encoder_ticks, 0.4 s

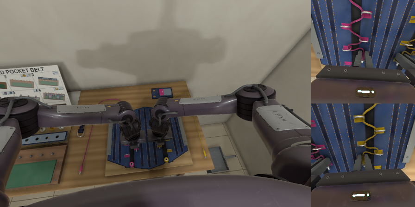R joints 63 22 -102 91 -67 -26 156, 377 -56 872, 1 0 -100, 1 -100 0, 8. L joints 69 23 -110 94 -63 -22 160, 375 65 873, 0 0 -100, 1 -100 0, 8. Torso joints 891. Base. Camera 130 -8 1591, 56 -7 -82, -12 -99 0
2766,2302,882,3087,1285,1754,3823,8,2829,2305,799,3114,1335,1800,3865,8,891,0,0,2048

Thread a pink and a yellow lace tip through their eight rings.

2764,2305,882,3096,1283,1750,3830,0,2827,2307,799,3121,1334,1796,3870,0,891,0,0,2048
